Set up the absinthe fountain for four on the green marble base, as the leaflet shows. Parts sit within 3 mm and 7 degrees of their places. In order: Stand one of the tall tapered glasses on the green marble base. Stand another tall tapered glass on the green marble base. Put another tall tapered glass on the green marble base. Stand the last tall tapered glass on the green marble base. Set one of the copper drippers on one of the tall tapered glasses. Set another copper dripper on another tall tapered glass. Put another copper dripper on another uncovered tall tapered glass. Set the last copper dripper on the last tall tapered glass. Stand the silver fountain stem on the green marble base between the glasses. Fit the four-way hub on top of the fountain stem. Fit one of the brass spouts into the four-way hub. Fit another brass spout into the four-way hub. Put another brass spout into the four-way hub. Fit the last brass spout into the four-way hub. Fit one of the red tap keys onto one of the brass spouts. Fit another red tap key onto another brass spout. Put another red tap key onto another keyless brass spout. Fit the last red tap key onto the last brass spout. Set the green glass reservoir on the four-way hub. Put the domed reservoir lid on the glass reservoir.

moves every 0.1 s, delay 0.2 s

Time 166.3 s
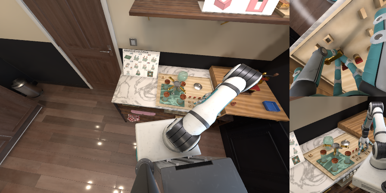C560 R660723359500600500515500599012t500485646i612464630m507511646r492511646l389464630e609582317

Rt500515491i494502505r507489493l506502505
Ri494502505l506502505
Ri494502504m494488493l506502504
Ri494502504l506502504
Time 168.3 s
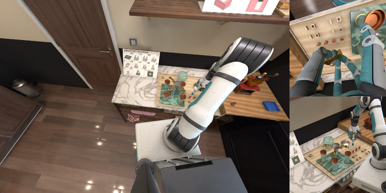C560 R627681376502600500470500595010t500486645i589471645m507511646r493511646l411471645e581551314

R458474520500487500500
R457475521500488500500
R457478521499490500500m496487493
R460486520500492501500
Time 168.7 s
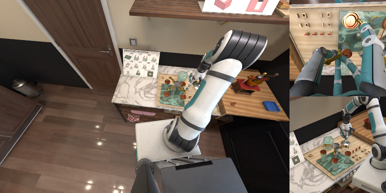C560 R609670386502600500451501587010t500486645i589471645m507511646r493511646l411471645e571546314

R465496518500495501500
R476509512
R486518506
R494518502
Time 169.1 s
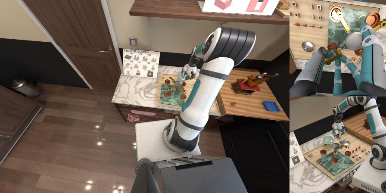C560 R594668394502600500444502583010t500486645i589471645m507510646r493511646l411471645e565546317

R499513500501500500500
Rm496487493r504488493
R501501498
hold
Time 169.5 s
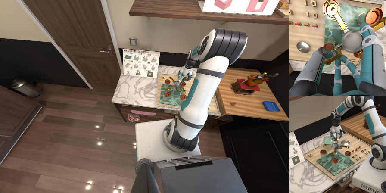C560 R593674395502600500444501583010t500486645i589471645m507510646r493511646l411471645e565548319

hold
R500499499
hold
hold
R501499499
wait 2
Rt500516490m497487493r503487493
